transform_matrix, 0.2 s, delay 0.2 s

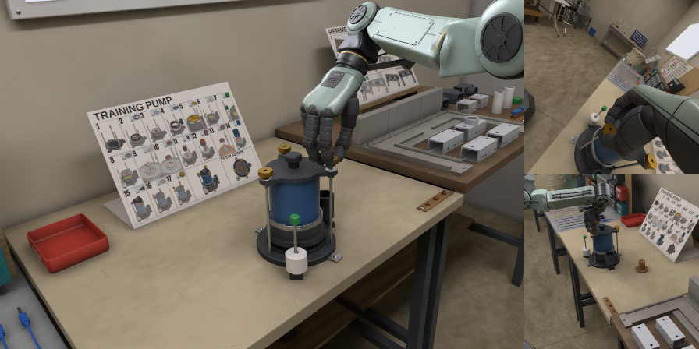R 674 -9 212, -1 5 -100, -15 99 5, 19, tips 20 37 148, 31 75 149, 7 74 149, -14 52 67. Base. Camera 101 508 516, 78 -48 -40, -55 -83 -6
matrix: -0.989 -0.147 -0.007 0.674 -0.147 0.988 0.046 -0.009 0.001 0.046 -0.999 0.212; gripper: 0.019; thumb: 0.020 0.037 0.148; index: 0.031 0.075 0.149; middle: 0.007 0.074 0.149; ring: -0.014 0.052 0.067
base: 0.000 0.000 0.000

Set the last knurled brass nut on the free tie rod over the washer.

matrix: -0.989 -0.147 -0.007 0.674 -0.147 0.988 0.045 -0.009 0.000 0.045 -0.999 0.206; gripper: 0.004; thumb: 0.020 0.050 0.144; index: 0.030 0.068 0.147; middle: 0.007 0.067 0.146
